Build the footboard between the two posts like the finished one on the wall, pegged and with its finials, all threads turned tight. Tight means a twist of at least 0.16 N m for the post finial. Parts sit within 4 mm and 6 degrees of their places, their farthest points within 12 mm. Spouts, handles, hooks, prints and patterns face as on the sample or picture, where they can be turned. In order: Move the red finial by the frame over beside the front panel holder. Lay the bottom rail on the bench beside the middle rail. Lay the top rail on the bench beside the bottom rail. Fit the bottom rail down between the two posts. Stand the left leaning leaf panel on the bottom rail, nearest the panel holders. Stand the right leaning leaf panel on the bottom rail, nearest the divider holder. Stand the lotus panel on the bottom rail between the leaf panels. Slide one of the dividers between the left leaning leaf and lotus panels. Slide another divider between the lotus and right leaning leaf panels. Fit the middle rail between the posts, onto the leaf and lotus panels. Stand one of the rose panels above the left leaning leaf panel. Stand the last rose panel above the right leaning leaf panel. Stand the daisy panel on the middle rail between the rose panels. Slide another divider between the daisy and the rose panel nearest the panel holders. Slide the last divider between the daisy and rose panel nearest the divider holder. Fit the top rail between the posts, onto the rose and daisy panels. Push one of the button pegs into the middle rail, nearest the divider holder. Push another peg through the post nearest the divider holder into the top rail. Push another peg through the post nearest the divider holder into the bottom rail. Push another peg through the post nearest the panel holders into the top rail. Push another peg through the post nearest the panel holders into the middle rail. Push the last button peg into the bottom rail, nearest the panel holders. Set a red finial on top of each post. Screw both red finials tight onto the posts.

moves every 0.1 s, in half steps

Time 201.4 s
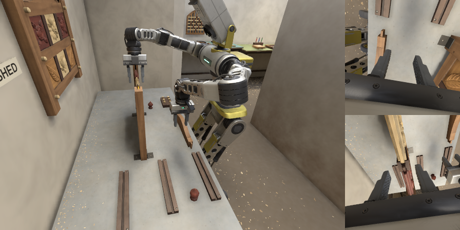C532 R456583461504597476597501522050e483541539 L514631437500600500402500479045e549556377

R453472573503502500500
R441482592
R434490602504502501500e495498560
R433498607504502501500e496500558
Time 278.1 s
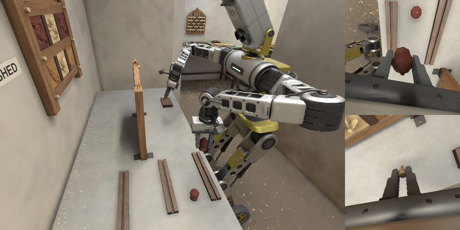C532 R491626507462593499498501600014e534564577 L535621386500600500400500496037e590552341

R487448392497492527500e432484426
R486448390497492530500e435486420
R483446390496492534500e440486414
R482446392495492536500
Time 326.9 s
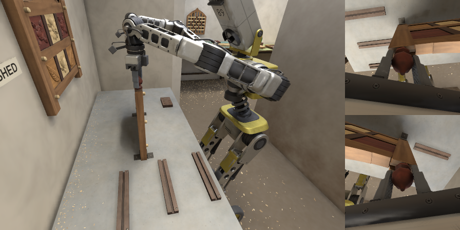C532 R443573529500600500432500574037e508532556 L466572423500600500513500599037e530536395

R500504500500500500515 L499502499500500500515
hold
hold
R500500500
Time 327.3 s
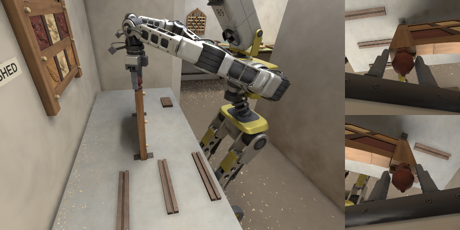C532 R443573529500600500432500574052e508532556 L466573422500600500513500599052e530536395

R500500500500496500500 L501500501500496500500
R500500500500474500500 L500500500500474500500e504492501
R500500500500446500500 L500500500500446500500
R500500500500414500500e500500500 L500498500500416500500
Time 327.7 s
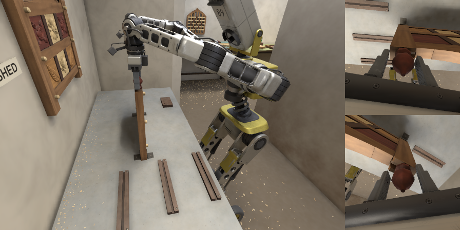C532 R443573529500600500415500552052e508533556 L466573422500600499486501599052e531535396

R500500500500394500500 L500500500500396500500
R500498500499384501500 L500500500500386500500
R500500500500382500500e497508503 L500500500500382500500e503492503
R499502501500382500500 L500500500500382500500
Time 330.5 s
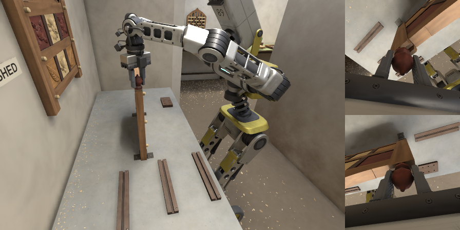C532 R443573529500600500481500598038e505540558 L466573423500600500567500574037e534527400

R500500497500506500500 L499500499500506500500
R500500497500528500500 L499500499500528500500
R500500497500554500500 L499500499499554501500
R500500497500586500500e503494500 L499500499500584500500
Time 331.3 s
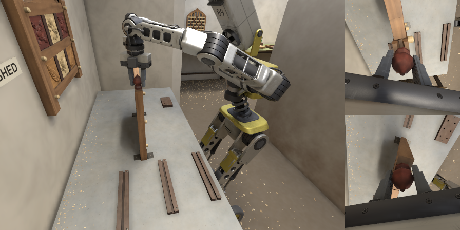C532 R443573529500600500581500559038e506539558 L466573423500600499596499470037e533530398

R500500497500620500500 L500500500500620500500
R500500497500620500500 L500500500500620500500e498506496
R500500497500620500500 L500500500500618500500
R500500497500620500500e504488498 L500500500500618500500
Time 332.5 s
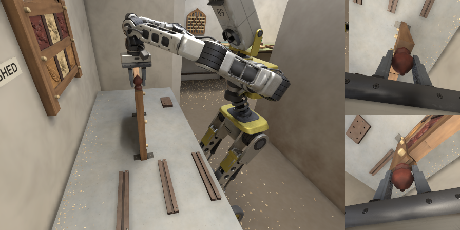C532 R443573529500600500458500409038e507536557 L466573423500600500402500479037e531534396

R499500499500620500500 L500500497499618499500
R499500499500620500500 L499500499500620500500
R499500499500618500500e503492497 L499502499500620500500
R499500499500618500500 L500502497500618500500e499502499
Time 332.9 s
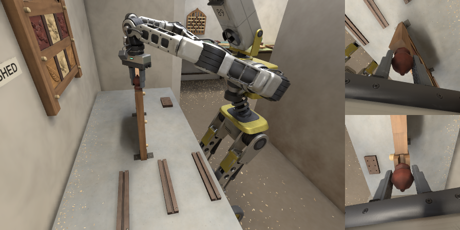C532 R443573529500600500403500474038e508535557 L466573423500600500422500562037e530536395

R499500499500618500500 L499502499500618500500
R499500499500620500500 L499502499500618500500
R499500499500616500500e503490497 L499502499500616500500
R499500499500598500500 L499502499500598500500
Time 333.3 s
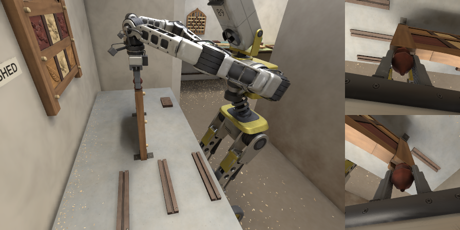C532 R443573529500600500412500548038e508533557 L466573423500600500486500599037e530537395

R499500499500572500500 L499500499500574500500
R499500499500540500500 L499500499500540500500
hold
L499500499500502500500
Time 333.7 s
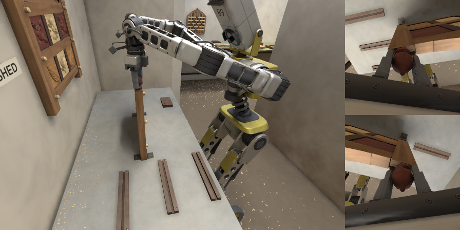C532 R443573529500600500433500575038e508532556 L466573423500600500520500598037e530538395

hold
hold
R499500499500500500514 L499500499500498500515
hold
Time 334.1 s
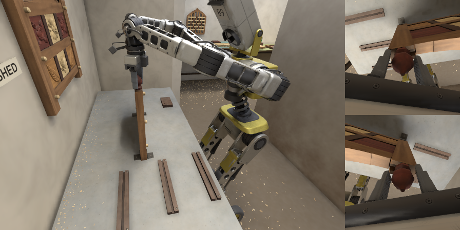C532 R443573529499600500433500575052e508532556 L466573423500600500520500598052e530538395

hold
L501500501
R501500501500496500500 L501500501499496501500e503492500
R501502501500474500500 L500500500500474500500e506492500
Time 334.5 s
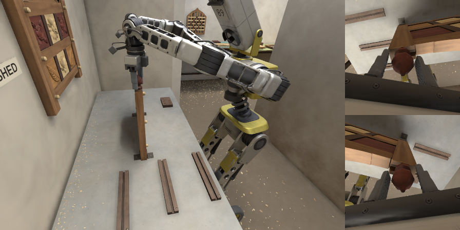C532 R443573529499600500431500572052e508532556 L466573423500600499517501599052e530537395

R500500500500446500500 L500500500500446500500
R500500500501416499500e499500499 L500500500500416500500
R500500500500394500500 L500502500500394500500
R500500500500382500500 L500500500500382500500
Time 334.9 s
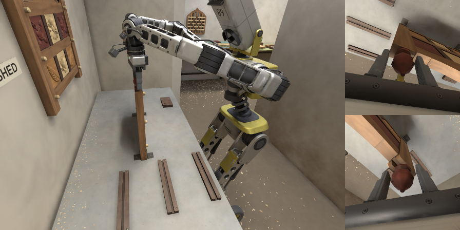C532 R443573529500600500403500526052e508533557 L466573422500600499463501593052e530536395

R501500501500380500500e499506501 L500500500500380500500e503492503
R500500500500382500500 L500500500500382500500
R500498500500382500500 L500498500500382500500
R500502500500382500500e497506500 L500500500500382500500
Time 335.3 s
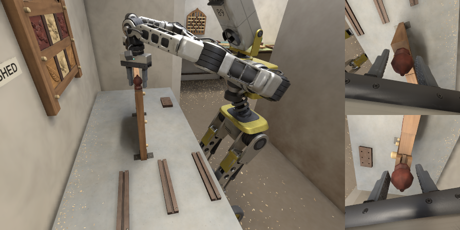C532 R443573529500600500425500433052e507535557 L466573423500600499402500520052e531535396

R500502500500380500500 L500500500500380500500e504490501
R500500500500380500500 L500500500500380500500
R500500500500382500500 L500500500500382500500
R500500500500382500500 L500502500500382500500e503494503
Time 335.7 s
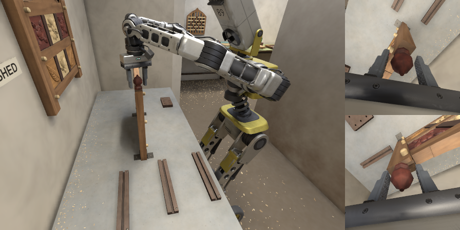C532 R443573529500600500503500400052e507536557 L466573423500600499422500438052e531534396

R500500500500380500500 L500500500500382500500
R500500500500380500500e499502499 L501498501500382500500
R500500500500382500500 L500500500500382500500
R500498500500382500500 L500500500500380500500e506490503
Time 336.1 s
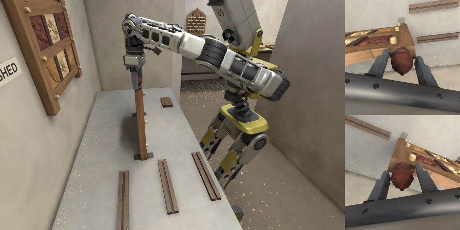C532 R443573529500600500579500439052e506538557 L466573423501600499498499400052e531533397

R500500500500382500500 L500500500500380500500
R500500500500382500500e500502500 L501500501500382500500
R500502500501380501500 L500500500501382501500
R500500500501380501500 L500500500501382501500e504488501
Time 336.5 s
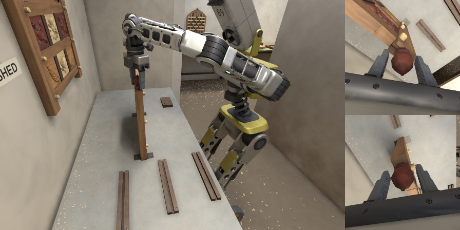C532 R443573529500600500599500511052e506539558 L466573423500600500568500427052e532531397

R500500500500382500500 L500500500500382500500
R500500500499382499500e500502500 L499500501500382500500
R500500500500382500500 L500500500500380500500
R500498500500380500500 L501500499500380500500e503490506
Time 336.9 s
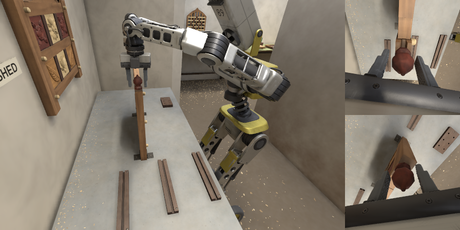C532 R443573529500600500546500589052e505540558 L466573423500600500599500517052e533529398

R500500500500384500500 L500500500500386500500
R499500501500404500500 L499498501500404500500
R500500500500428500460e501498501 L500500500500428500460
R500500500500460500460 L500500500500460500460
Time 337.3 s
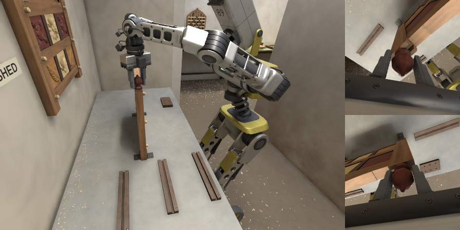C532 R443573529500600500484500599038e505540558 L466573423500600500570500572038e533528399

R500500497499484501461 L500500500500486500460
L499500499500498500490
R501500499500504500500 L499500499500504500490
R501500499500528500500 L499500499500526500490
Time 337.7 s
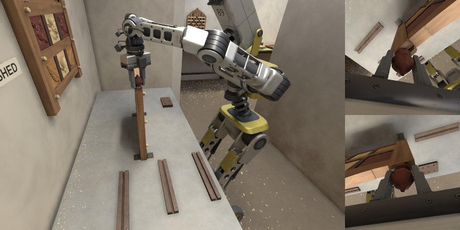C532 R443573529500600500481500598038e505540558 L466573423501600500568500573037e533528399

R501500499500556500500 L499500499500556500500e503502500
R501500499500586500500 L499500499500586500500
R500500497500608500500e501494499 L499500499500608500500
R500500497500618500500 L499500499500618500500
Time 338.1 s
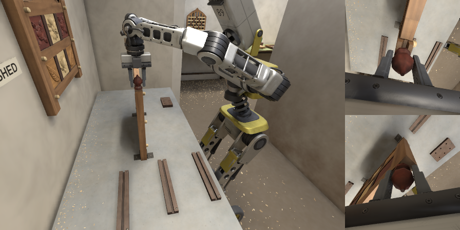C532 R443573529500600500547500588038e505540558 L466573423500600499599500514037e533529399

R500500497500620500500 L499500499500620500500
R500500497500622500500e503494500 L499500499500620500500e498506496
R500500497500622500500 L499500499500620500500
R500500497500620500500 L499500499500620500500
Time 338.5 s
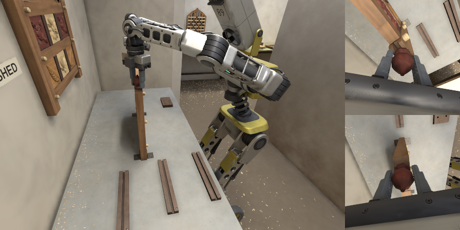C532 R443573529500600500598500520038e506539558 L466573423500600499574500432037e532530397

R500500497500620500500e503492500 L499500499500620500500e497506497
R498500496500622500500 L499500499500620500500
R498500496500622500500 L499500499500620500500
R498500496500620500500e501492499 L499500499499620499500e499508501
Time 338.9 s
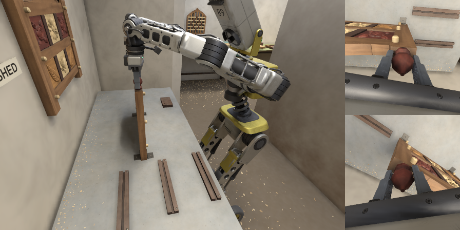C532 R443573529500600500578500437038e506538558 L466573423500600500495500400037e532532396

R498500496500620500500 L499500499499618499500
R497500497500620500500 L499500499500618500500
R497500497500620500500e503492497 L499500499500618500500e499504499
R497500497500620500500 L499500499500620500500
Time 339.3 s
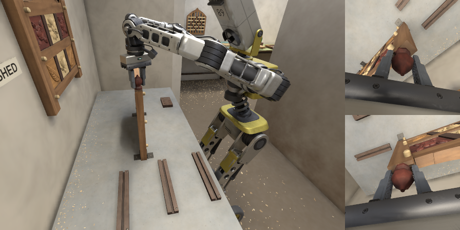C532 R443574529500600500502500400038e507537558 L466573423500600500420500440037e531534396

R497500497500622500500 L499500499500620500500
R497500497500622500500e503492497 L499500499500618500500e499504499
R496500499500620500500 L499500499500618500500
R497500500501620501500 L499500499500620500500
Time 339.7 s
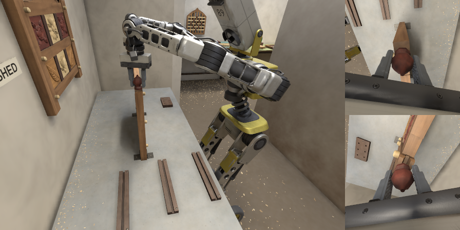C532 R443574529500600499424500435038e507536557 L466573423500600500403500523037e531535396

R497500500501622501500e503490497 L499500499500620500500e500504497
R497500500500622500500 L499500499500618500500
R499500499500620500500 L499500499500618500500
R499500499500618500500e503490497 L499500499500618500500e500504497
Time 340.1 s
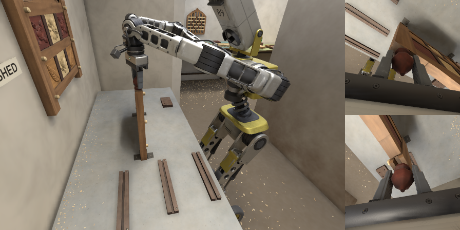C532 R443574529500600500400500507038e508534557 L466573423500600500446500584037e530537395

R499500499500614500500 L499500499500616500500
R500500500500596500500 L499500499500598500500
R500500500500574500500 L499500499499572501500
R500500500500542500500e503492497 L499500499499540501500
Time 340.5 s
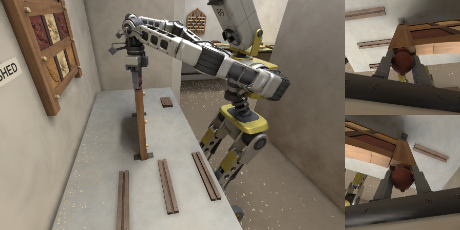C532 R443574529500600500429500570038e508533557 L466573423500600500514500599037e530537395

L500500497500514500500
hold
hold
R500500500500500500514 L499500499500500500515
hold
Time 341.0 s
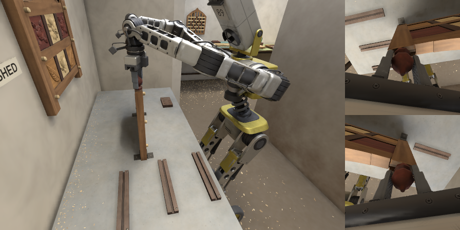C532 R443574529499600500433500574040e508532556 L466573423500600500521500598037e530538395

hold
hold
R500500500500492500500 L501500501500486500500
R500500500500476500500 L501500501500462500500e504492498
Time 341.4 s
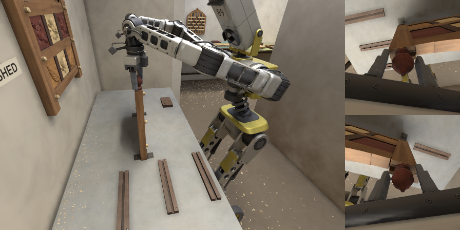C532 R443574529499600500432500573052e508532556 L466573423500600500517500599052e530538395

R500500500500458500500 L500500500500434500500
R500500500500442500500 L500500500500408500500
R500502500500434500500 L500502500500394500500
R500500500500432500500 L500500500500390500500e504492501
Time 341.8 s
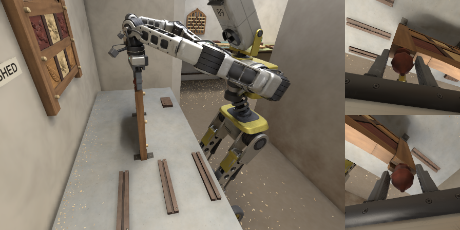C532 R443574529499600500409499541052e508533557 L466573423500600500457500590052e530537395

R500500500500430500500 L500500500500390500500
R500500500500430500500e499500499 L500498500500390500500
R500500500501430499500 L500500500500388500500
R501498499500430500500 L500500500500388500500e503492503
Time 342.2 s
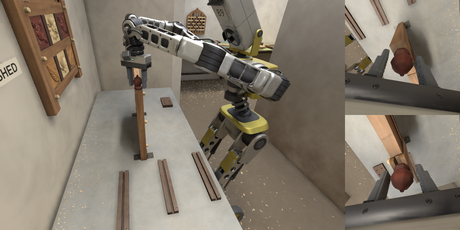C532 R443574529500600500400500491052e508534557 L466573423500600499405500530052e531536395

R501500499500430500500 L500500500500388500500
R500500500500432500500 L501500501500390500500
R497500500500432500500 L500500500500390500500
R500500500500430500500e499500499 L499500499500388500500e504492504
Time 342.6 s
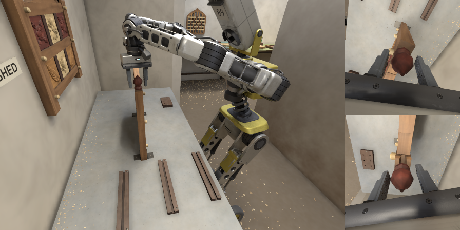C532 R443574529500600500418500443052e507536557 L466573423500600499413500451052e531535396

R501500501500430500500 L500500500500388500500
R500500500500430500500 L501500501500390500500
R500502500500430500500 L500500500500390500500e506492503
R500500500500430500500 L500500500500388500500
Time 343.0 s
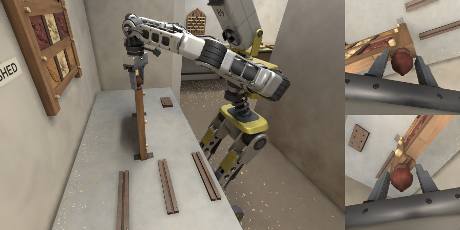C532 R443574529500600500457500410052e507536557 L466573423500600499477499403052e532533396

R500500500500430500500 L500498500501388501500
R500500500500432500500e499500499 L500500500501390501500
R500500500500432500500 L499500499500390500500
R500498500500430500500 L500500500500390500500e505488507
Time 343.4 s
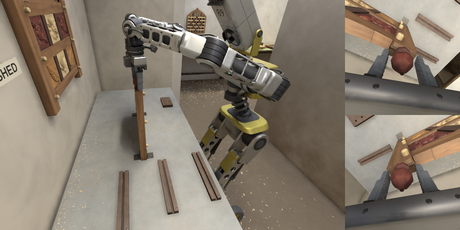C532 R443574529500600500507500400052e507537557 L466573422500600499555500417052e532532397

R500500500500430500500 L501500501500388500500
R500500500500430500500 L501500501500388500500
R500500500500430500500 L500500500500390500500
R500502500500430500500e500498500 L499500499500390500500e506492505
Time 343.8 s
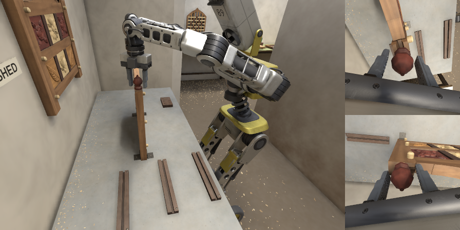C532 R443574529500600500556500417052e506538558 L466573423500600499599500484052e533530398

R500500500500438500500 L500500500501400501500
R500498500500450500500 L500500500501418501500
R500500500500468500481 L500500500500446500481
R500502500500486500500 L500500500500476500500
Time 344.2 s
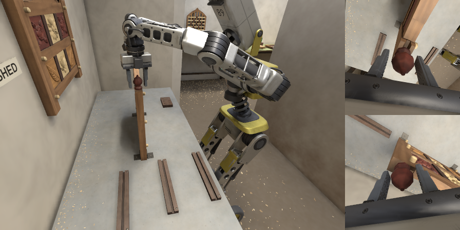C532 R443574529500600500582500443043e506538558 L466573423500600500591500542043e533529398

R500500500
L499500499500500500493
R500500500500508500500 L499500499500516500500
R500500500500520500493 L499500499500540500500
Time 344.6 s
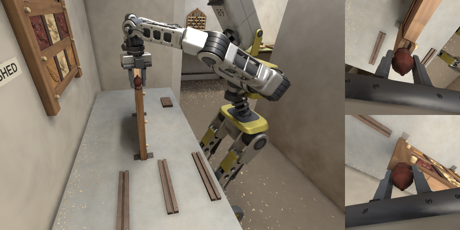C532 R443574529500600500582500443038e506538558 L466573423500600500591500541037e533529398

R500500500500534500504 L499500499500570500500e500500500
R500500500500546500500 L500500500500596500500
R500500500500554500500 L500500500500612500500
R500500500500558500500 L500500500500618500500
